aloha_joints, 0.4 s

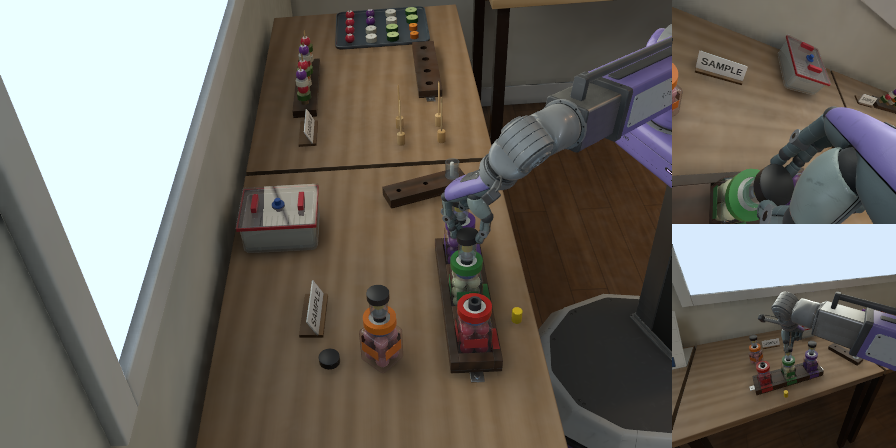R joints -22 99 83 -30 -92 77, 630 144 182, -4 10 -99, 53 -84 -10, 31, tips 16 20 121, 24 66 123, 6 66 123, -8 28 64, -17 31 56. Torso joints 684. Base. Camera 1130 1054 1071, -21 -74 -64, -93 34 -9
[-0.386, 1.730, 0.083, -0.531, -1.603, 1.350, 0.33, 0.016, 0.020, 0.121, 0.024, 0.066, 0.123, 0.006, 0.066, 0.123, -0.008, 0.028, 0.064, -0.017, 0.031, 0.056, 0.684, 0.000, 0.000, 0.000]

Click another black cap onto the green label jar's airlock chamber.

[-0.423, 1.706, 0.078, -0.636, -1.580, 1.392, 0.18, 0.017, 0.039, 0.117, 0.023, 0.056, 0.121, 0.006, 0.057, 0.120, -0.008, 0.029, 0.063, -0.016, 0.031, 0.057, 0.684, 0.000, 0.000, 0.000]
